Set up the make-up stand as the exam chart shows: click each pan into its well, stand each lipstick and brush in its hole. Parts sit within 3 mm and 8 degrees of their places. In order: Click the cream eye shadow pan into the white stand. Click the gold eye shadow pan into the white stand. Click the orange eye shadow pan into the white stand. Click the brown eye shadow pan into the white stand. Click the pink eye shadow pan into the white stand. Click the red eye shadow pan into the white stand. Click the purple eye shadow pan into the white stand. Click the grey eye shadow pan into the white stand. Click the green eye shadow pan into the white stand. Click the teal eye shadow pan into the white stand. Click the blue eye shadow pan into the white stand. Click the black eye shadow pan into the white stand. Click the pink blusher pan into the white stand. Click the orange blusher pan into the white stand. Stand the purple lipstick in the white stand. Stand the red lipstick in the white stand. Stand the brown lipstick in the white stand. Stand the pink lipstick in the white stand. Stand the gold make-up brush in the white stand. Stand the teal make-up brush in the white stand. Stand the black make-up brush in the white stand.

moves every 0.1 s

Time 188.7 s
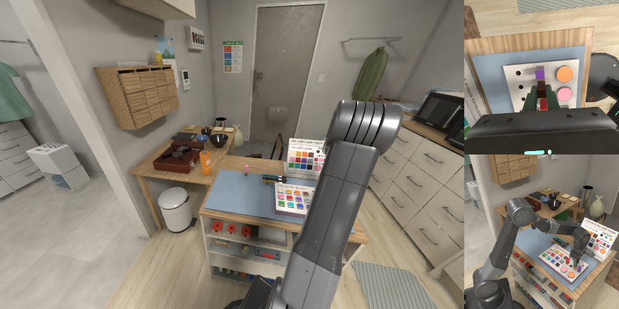C532 R618637379500600500480500402017e564530322

hold
hold
hold
R499504500
R499509500
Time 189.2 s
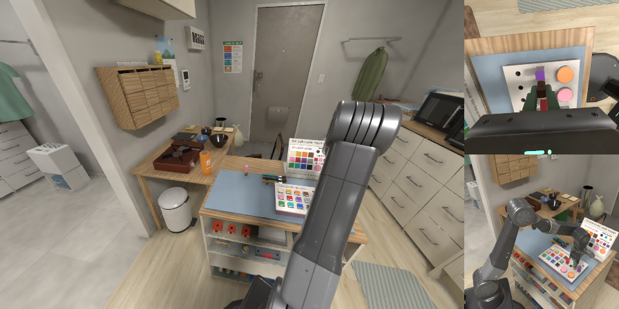C532 R618639379500600500480500402017e564530322

R500511499
R500508499500500501510
R499504499500500501508
R499501499500500500500
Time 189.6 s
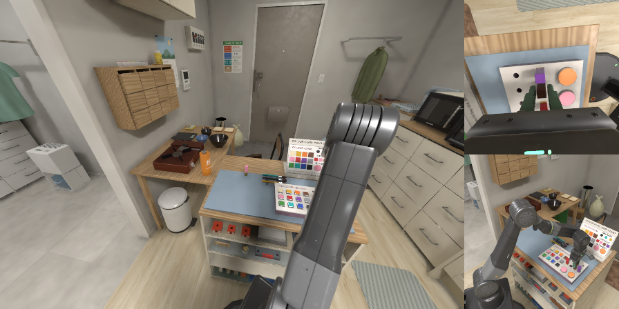C532 R618642379499600500480500402026e565532324

hold
hold
hold
R500494500
R499487500
